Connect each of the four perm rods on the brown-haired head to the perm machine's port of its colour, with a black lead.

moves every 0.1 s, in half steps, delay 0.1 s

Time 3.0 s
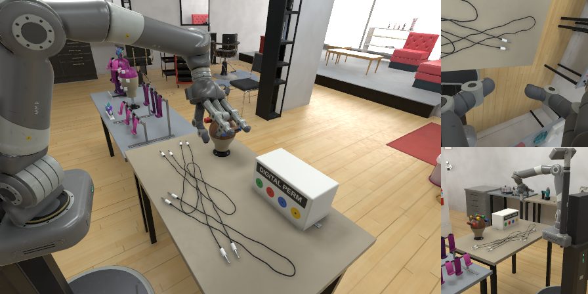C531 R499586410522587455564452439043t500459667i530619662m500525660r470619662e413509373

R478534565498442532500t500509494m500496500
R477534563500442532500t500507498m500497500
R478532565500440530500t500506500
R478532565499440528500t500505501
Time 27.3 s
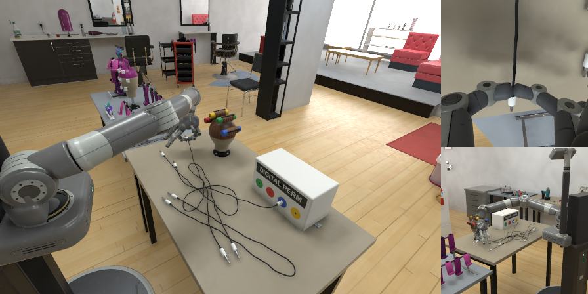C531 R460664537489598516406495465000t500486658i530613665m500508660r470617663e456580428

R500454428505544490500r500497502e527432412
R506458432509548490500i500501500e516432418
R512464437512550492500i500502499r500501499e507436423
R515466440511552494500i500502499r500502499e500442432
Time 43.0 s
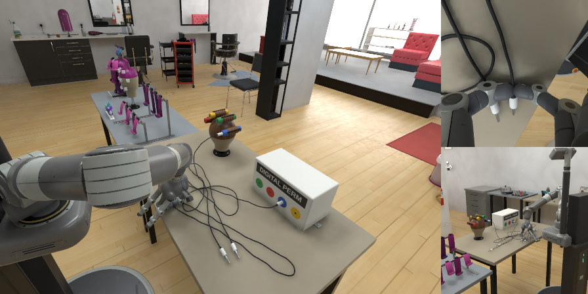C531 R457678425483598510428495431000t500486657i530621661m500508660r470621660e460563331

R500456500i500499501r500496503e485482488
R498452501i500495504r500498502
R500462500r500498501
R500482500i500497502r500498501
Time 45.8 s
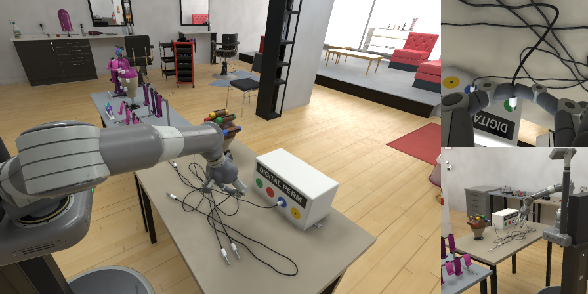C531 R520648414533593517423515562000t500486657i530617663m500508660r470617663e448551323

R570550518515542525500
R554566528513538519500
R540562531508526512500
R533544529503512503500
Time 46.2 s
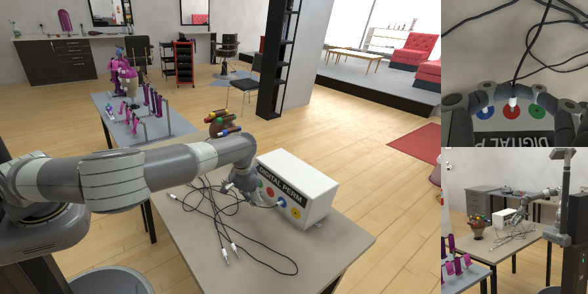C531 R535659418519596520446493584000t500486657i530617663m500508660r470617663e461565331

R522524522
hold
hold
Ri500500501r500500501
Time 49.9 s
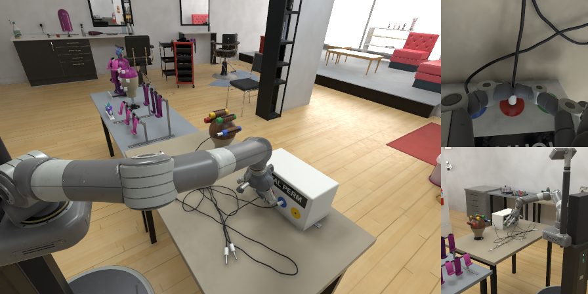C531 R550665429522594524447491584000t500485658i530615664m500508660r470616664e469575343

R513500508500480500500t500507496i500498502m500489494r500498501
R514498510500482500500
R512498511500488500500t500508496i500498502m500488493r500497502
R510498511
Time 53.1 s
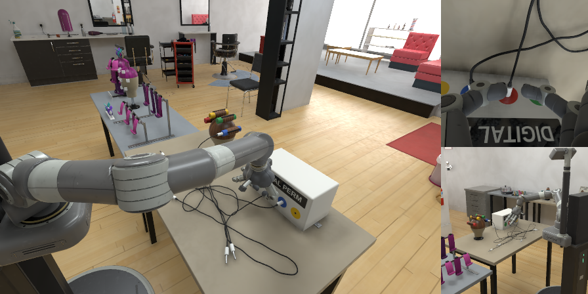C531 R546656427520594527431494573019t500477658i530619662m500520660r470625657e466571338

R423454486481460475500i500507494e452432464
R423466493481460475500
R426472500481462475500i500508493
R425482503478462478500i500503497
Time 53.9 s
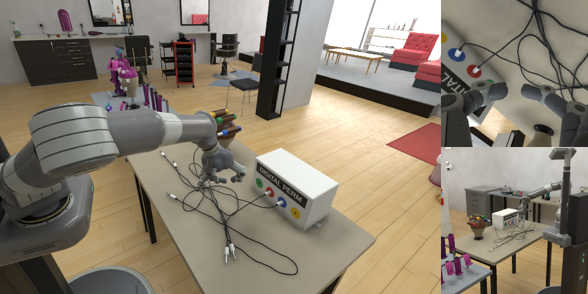C531 R513643425538591517408535517018t500478657i530624657m500520660r470625657e447544330

R429510514481456513500
R434512512484456520500
R434514512486458526500
R437516513489460529500e526528502
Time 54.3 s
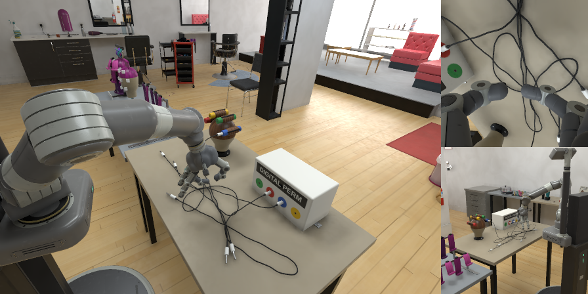C531 R499645427529595514406531485018t500478657i530625657m500520660r470625657e446541332

R439516513493460530500
R437520513496458531500
R431522513498458530500
R425524515498460526500
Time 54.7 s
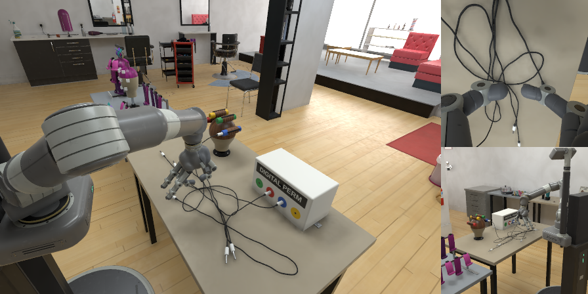C531 R482649429501599512414507450018t500478657i530625657m500520660r470625657e452547333

R420524515501464521500e526534508
R431522513502478512500
R448518509502492506500
R472508505501498502500
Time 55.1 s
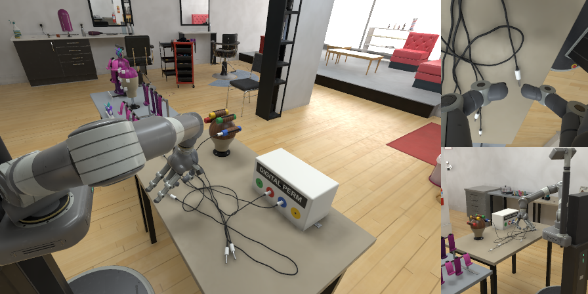C531 R466654432484598510429495430018t500478657i530625657m500520660r470625657e457553335

R490502501
hold
hold
R502520499
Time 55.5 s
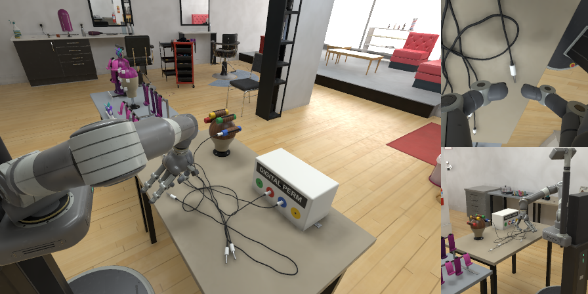C531 R462655433483598510430495429018t500478657i530625657m500520660r470625657e457553335

R503542501
R503560501
R503564501e523536511
R500558500e520534510
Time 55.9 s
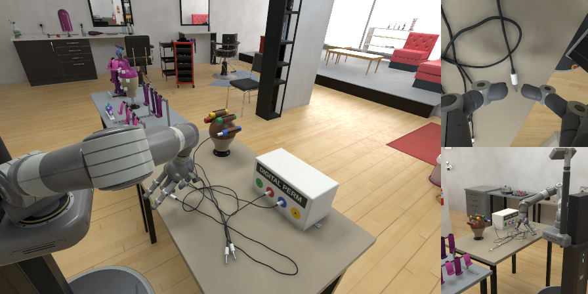C531 R462665433483598510430495429018t500478657i530625657m500520660r470625657e460557336

R500548500e515526507
R499536498e511520507
R500528500
R500522500
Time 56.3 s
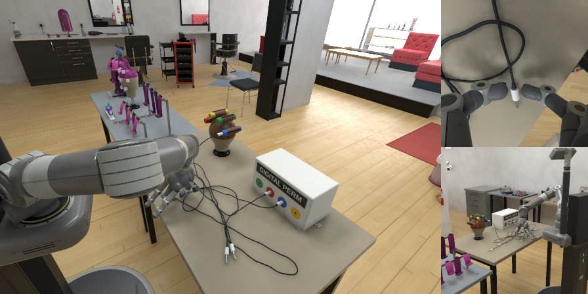C531 R462675433483598510430495429018t500478657i530625657m500520660r470625657e464564338

R500516500
R502512499
R502508499
R500504500
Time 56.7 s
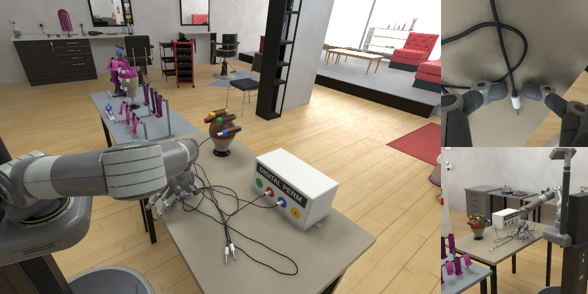C531 R462678433483598510430495429018t500479657i530625657m500520660r470625657e465565339

R499504498t500499501
hold
Rt500499502
Rt500503501m500496500
Rt500504501m500495500
Rm500495500
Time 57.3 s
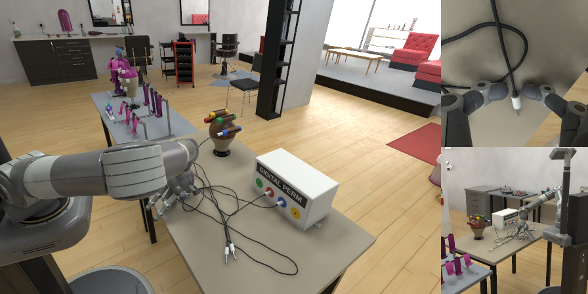C531 R462678433483598510430496429017t500479657i530625657m500519660r470625657e465565339

Rt500503501m500495500
Rt500503501m500495500
Rt500503501m500495500
Rt500503501m500495500
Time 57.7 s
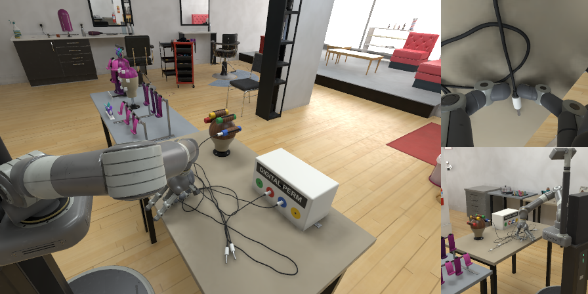C531 R463678433484598511430496429007t500483657i530625657m500513660r470625657e465565339

Rt500504500m500495500
Rm500495500
Rt500504500m500499500
Rt500502499i500499501m500495497
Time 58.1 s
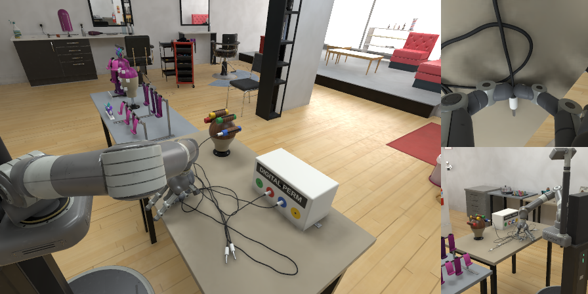C531 R463678433483598510430496429000t500485658i530625657m500508660r470625657e465565339

Rt500502499i500497503m500494497r500498502
R497504499t500502499i500495504r500497503
R497496499
R497486499r500497502
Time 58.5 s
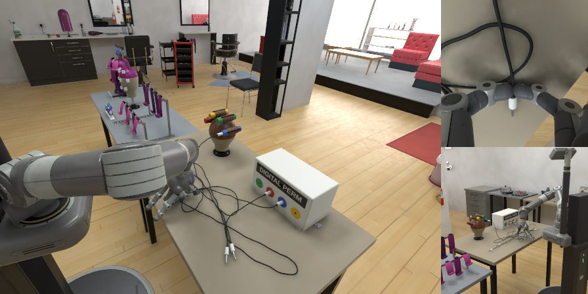C531 R462678433483598510429495429000t500486657i530622659m500508660r470624658e465565339

R500470500i500498502
R500458500i500497502r500498501
R500454500i500496503r500495504e487480492
R500454500i500496503r500495504e487480492
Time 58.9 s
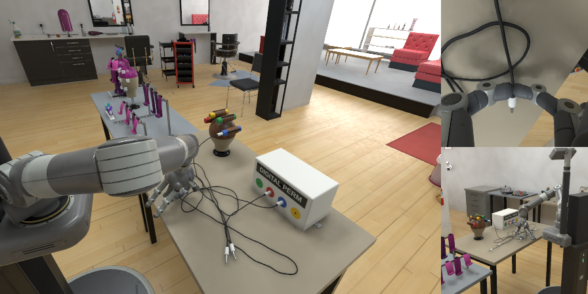C531 R462674433483598510429495429000t500485658i530619661m500507661r470620661e463562338

R500472500r500495504e492488496
Ri500498502e499500498
R500500500
hold
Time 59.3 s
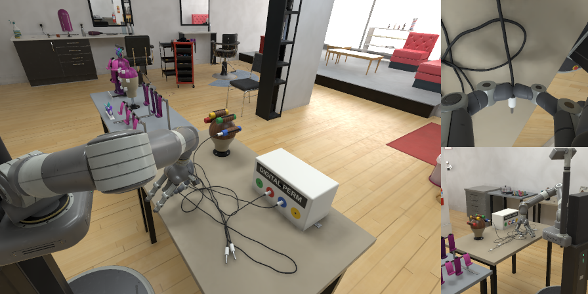C531 R462666433483598510429495429000t500485658i530615665m500507661r470615665e461559337

hold
R496482518
R492462539500502500500r500499501
R488448557501516496500
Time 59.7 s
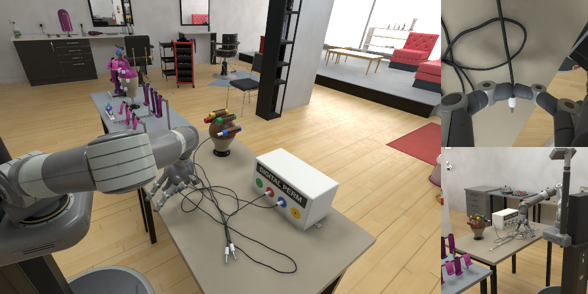C531 R462665434483598510429495429000t500485658i530614666m500507661r470614665e461559337

R484442571503532490500
R484446575506542485500i500500499e491460541
R486456575509546482500i500501499r500500499e488462540
R488466574515546482500r500501499
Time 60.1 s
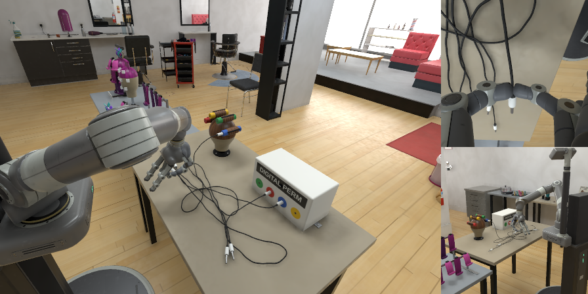C531 R459653449492599515416501446000t500485658i530614666m500507661r470614666e460551346

R489472572518546483500r500502498
R490476569518546485500i500501499
R493478570519546489500t500503499i500501499r500502499e489470553
R491482571521548493500r500502499e494480557
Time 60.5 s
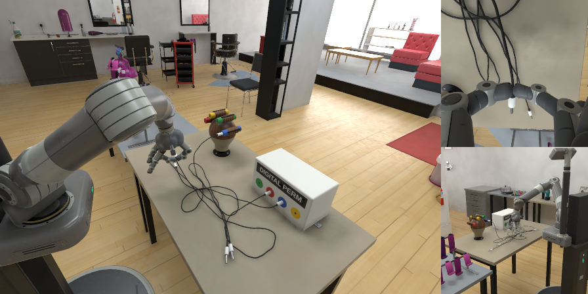C531 R457647465512596525404517479000t500485658i530615665m500507660r470615665e456542357

R493482572520548495500i500502499e494486563
R493482577517548500500e496492569
R493482579515548507500e501500571
R496482580513548513500e506510572
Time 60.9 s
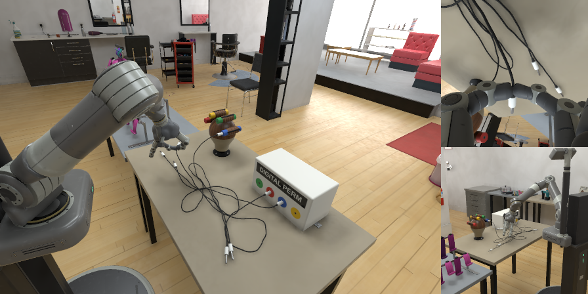C531 R456642482525592531404520518000t500486658i530618663m500507661r470617664e455539371

R498482579510548518500
R501482582507546521500i500500499
R502482584503546522500
R505484589502546523500i500500499e498534587
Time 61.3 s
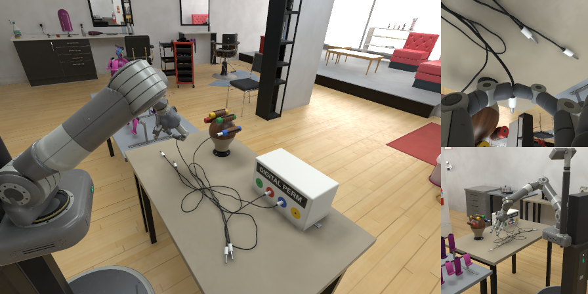C531 R455638500524593529415506552000t500486658i530617663m500507661r470617664e456542388

R513484593501544521500e495538590
R525490591501542516500e490540588
R535496583504538511500i500500501e487538579
R541502562504524505500e492534556
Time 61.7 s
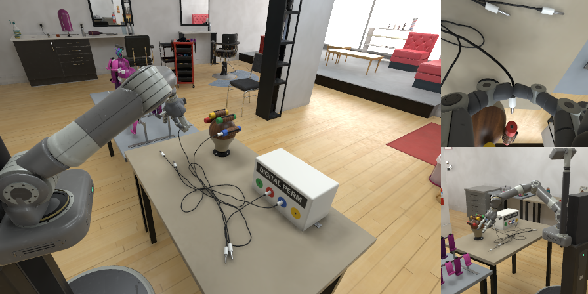C531 R458635520518596522438494578000t500486658i530617663m500507661r470617664e454550408

R539502539
R526502519
hold
hold
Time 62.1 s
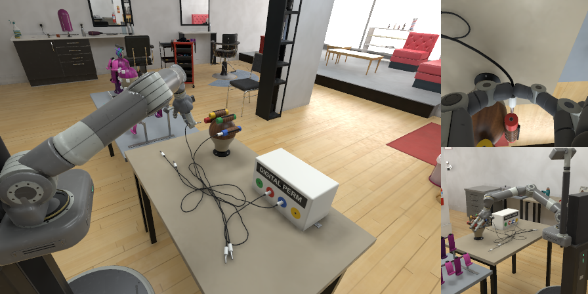C531 R465636530518596521447492584000t500486658i530617663m500507661r470617664e453556417

Ri500499500r500499501
R502500499502500499500i500499501r500498501
R510498503i500498501
R517496507501500497500i500498502r500498501
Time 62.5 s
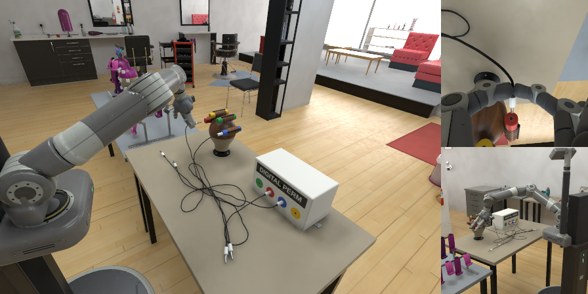C531 R465636530518596522447491584000t500486658i530616664m500507661r470616664e453556417

R516496509i500499501
R511498509i500499501
R510498505i500501499r500499501
R510500505i500502498
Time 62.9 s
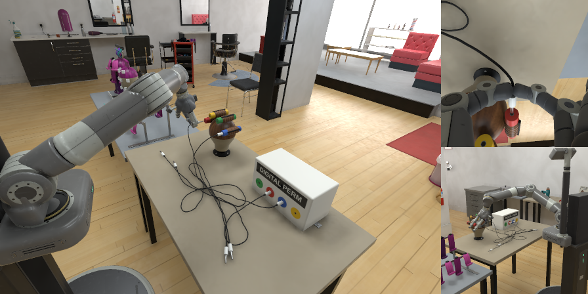C531 R468635531519596522447491584000t500486658i530615665m500507661r470614665e453556418

R510500505i500501499
R508500506i500499501
R510498505i500497502
R511498507i500498501
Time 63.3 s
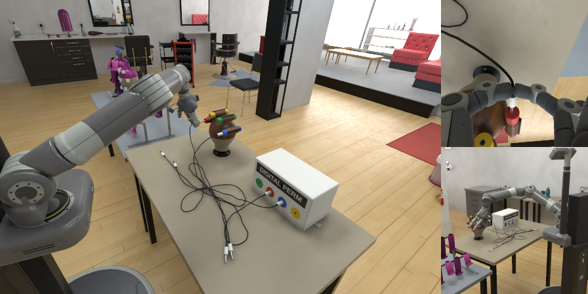C531 R470635533519596522447491584000t500486658i530616664m500507661r470613666e453557419

R506500504i500500499
Ri500500499
hold
Ri500500501
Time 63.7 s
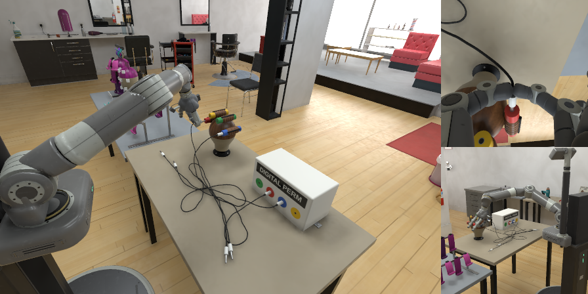C531 R472635534519596522447491584000t500486658i530614665m500507661r470613666e452558420

hold
R505498502
R508498506
R509500507i500501499
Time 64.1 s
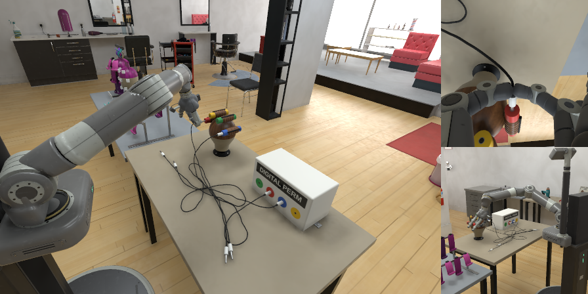C531 R472635534519596522447491584000t500486658i530614666m500507661r470613666e452558421

R511500507i500502498
R515498506r500501499
R515498507i500500499r500502499
R513500508i500501500
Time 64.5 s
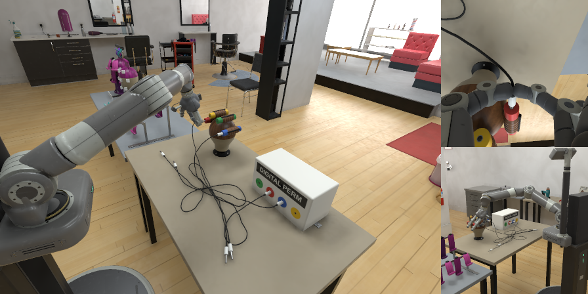C531 R474635535519596522447491584000t500486658i530615665m500507661r470613666e452559422

R513500508t500504498m500494497r500502499
R513498506
Ri500502498m500493496r500501499
R510500505t500505497m500492495r500502498
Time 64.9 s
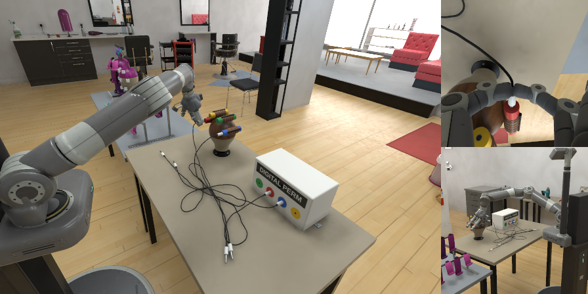C531 R475635536519596522447491584000t500485658i530616664m500507660r470616664e451560423

Rt500506497i500503498m500491495r500501499
Rr500498501
R508498504t500507496i500502498m500490494r500496503
R510498505
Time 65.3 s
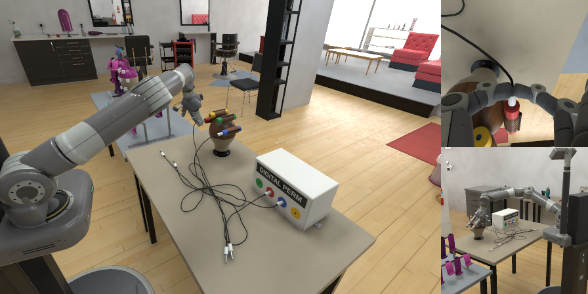C531 R475635536519596522447491584000t500485658i530617664m500507660r470617663e451560423

R513500508i500498501m500488493r500496502
R518498509t500508495i500496503m500487492r500497502
R518498509i500494504r500497502
R518498509
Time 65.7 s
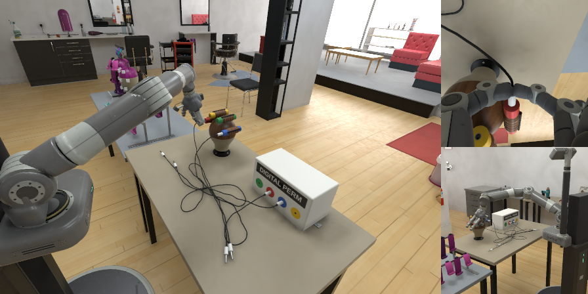C531 R476635536519596522447491584000t500485658i530616664m500507660r470612667e451561424

R516498509t500510495i500496503m500485491r500498501
Ri500497502m500485490r500498501
R515498507
Rt500511494i500497502m500483489r500498501
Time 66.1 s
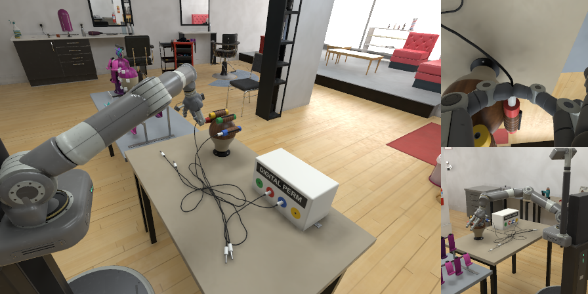C531 R477635537519596522447491584000t500485658i530611668m500506660r470610668e451561425

hold
Rt500512493i500497501m500482488r500498502
R508498504e506506498
R502498499t500513493i500498501m500481487r500497502
R499498498t500514492i500498501m500480486
R497498497
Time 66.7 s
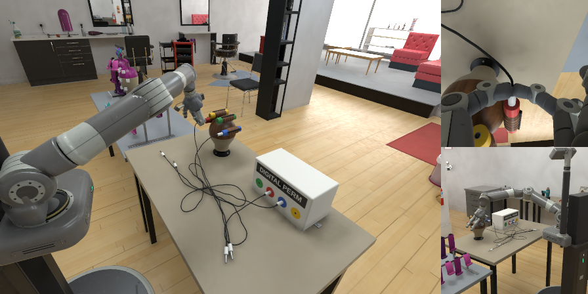C531 R477635537519596522447491584000t500486658i530606670m500506661r470607671e452561424

Rt500514491i500498502m500478484r500498501
Rt500515491i500497502m500477484r500497501
Ri500496502m500477483r500496502
Rt500516490m500476482
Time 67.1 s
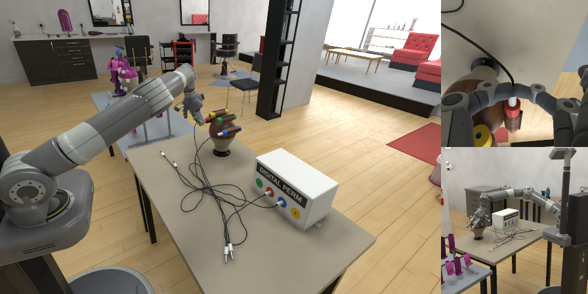C531 R477635537519596522447491584000t500486658i530604672m500507661r470603672e452561424

hold
Rt500510493i500506497m500484488r500506497
R499498498t500500498i500515491m500500496r500515491
Rt500492501i500516490m500511499r500519487
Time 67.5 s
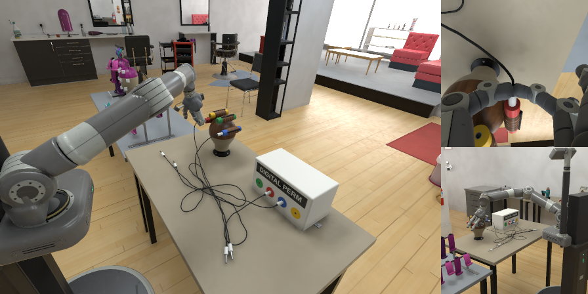C531 R476635537519596522447491584000t500487658i530601673m500507661r470602673e452561424

Rt500491501i500516489m500514500r500516489
Rt500491500i500512490m500513501r500512491
R502500499t500496500i500508493m500506501
Rt500499499m500501500
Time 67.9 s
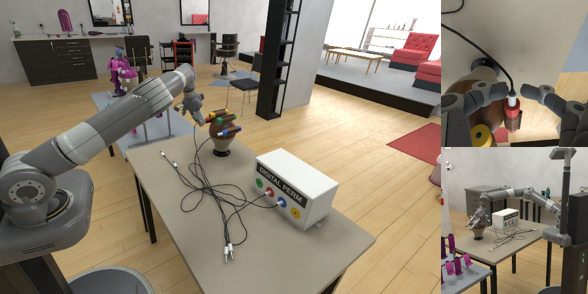C531 R476635536519596522447491584018t500478658i530622660m500520660r470624658e452561423

hold
hold
R502500499r500502498
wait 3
R489482491
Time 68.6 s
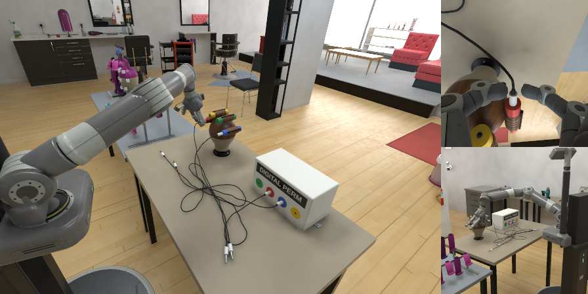C531 R477635536519596522447491584019t500478657i530624657m500520660r470623659e452561423

R476462479500496500500
R462456458497480499500
R454468442496462495500
R454488435495452491500e518466428
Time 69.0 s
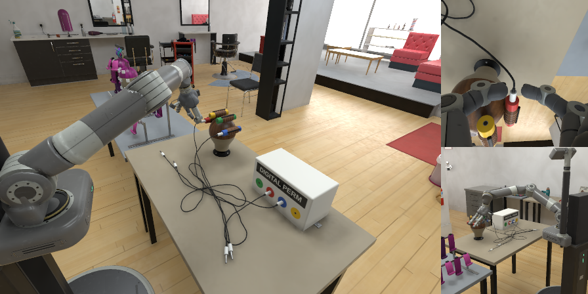C531 R470628530518596523438493578019t500478658i530624657m500520660r470623659e452555418

R461506435494446489500
R468522439494444489500
R473530441493444492500
R477534445492444494500e523508450
